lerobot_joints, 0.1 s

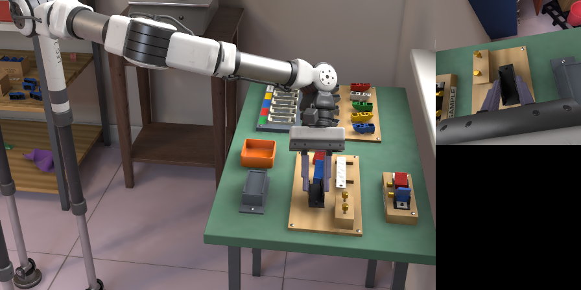R joints 20 93 -113 66 -112 87 119, 908 -5 46, 22 -56 -80, -93 -36 0, 31. Torso joints 596. Base. Camera 1205 -1057 760, -38 78 -50, 90 43 -2
{"j1.pos": 19.9, "j2.pos": 92.6, "j3.pos": -112.7, "j4.pos": 66.4, "j5.pos": -111.7, "j6.pos": 87.2, "j7.pos": 119.5, "grip.pos": 28, "t1.pos": 595.6, "forward.pos": 0.0, "left.pos": 0.0, "turn_left.pos": 0.0}

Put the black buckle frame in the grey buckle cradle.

{"j1.pos": 22.1, "j2.pos": 94.9, "j3.pos": -111.8, "j4.pos": 71.2, "j5.pos": -110.7, "j6.pos": 89.2, "j7.pos": 121.0, "grip.pos": 0, "t1.pos": 595.6, "forward.pos": 0.1, "left.pos": -0.2, "turn_left.pos": 0.0}
